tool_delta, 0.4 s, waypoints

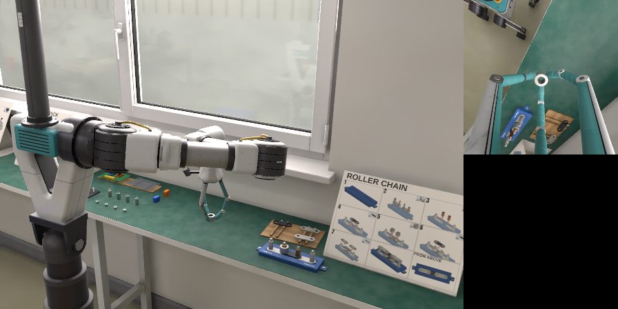R -67 796 1491, 0 100 1, 50 0 87, 24, tips 0 -18 199, 17 10 199, -15 9 200. Base. Camera 893, 0 35 94, 100 -1 0

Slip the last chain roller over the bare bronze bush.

R331518490501499501485t500512496i486491495m514491494 B500500500
